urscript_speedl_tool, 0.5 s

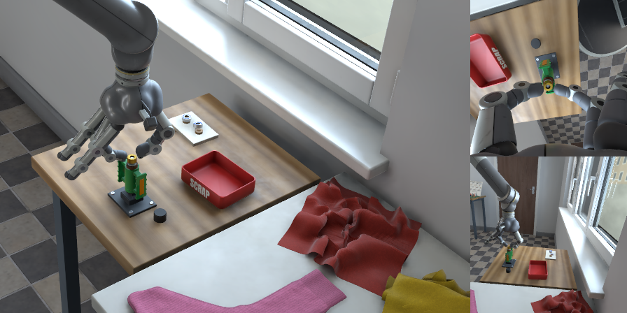R -125 893 1156, -1 100 0, -92 0 -40, 17, tips 0 -21 158, 30 123 159, 0 19 161, -30 122 159. Base. Camera 1007, 5 60 80, 100 -8 0

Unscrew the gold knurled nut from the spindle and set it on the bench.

speedl(in_tool([-0.001, 0.001, 0.000, 0.00, 0.00, 0.02]), a=5)
rq_move(241)
set_thumb([0.000, 0.009, -0.001])
set_index([0.000, 0.000, 0.000])
set_middle([0.000, -0.011, -0.002])
set_ring([0.000, -0.001, 0.003])
set_base([0.000, 0.000, 0.000])
